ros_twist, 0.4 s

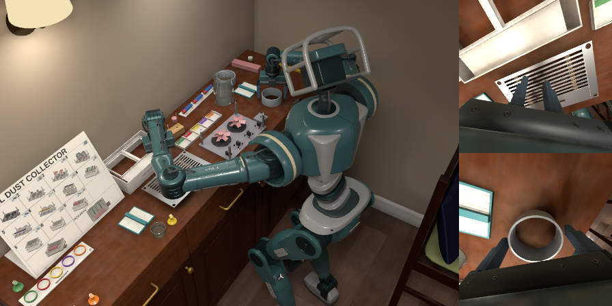R 506 -291 32, 0 0 -100, -75 -66 0, 108. L 482 355 92, 0 0 -100, -45 -89 0, 29. Base. Camera -644 1026 1359, 53 -48 -70, -69 -72 -4

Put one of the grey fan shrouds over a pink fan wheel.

right_twist: {linear: {x: -0.002, y: 0.002, z: -0.001}, angular: {x: 0.00, y: 0.00, z: 0.00}}
right_gripper: {position: 0.069}
left_twist: {linear: {x: 0.000, y: 0.000, z: 0.000}, angular: {x: 0.00, y: 0.00, z: 0.00}}
left_gripper: {position: 0.029}
cmd_vel: {linear: {x: 0.000, y: 0.000}, angular: {z: 0.000}}
